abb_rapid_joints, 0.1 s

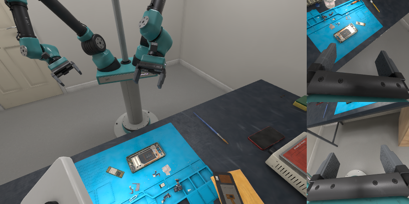R joints 28 12 133 87 38 46, 428 -299 979, 67 54 -51, 49 -83 -25, 94. L joints -16 32 101 41 3 118, 686 66 1039, 66 -46 -60, -54 -84 6, 90. Camera 1162 -7 1333, -76 15 -64, 22 97 -4
T_ROB_R: MoveAbsJ [28.4,11.9,133.2,87.0,37.9,46.3], vmax, fine, tool0;
T_ROB_R: g_MoveTo 94.0;
T_ROB_L: MoveAbsJ [-16.3,32.4,101.3,40.6,3.0,117.6], vmax, fine, tool0;
T_ROB_L: g_MoveTo 90.0;

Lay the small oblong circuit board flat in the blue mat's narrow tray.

T_ROB_R: MoveAbsJ [28.4,11.9,133.2,87.0,37.9,46.4], vmax, fine, tool0;
T_ROB_L: MoveAbsJ [-17.3,38.6,94.5,33.1,5.4,124.8], vmax, fine, tool0;
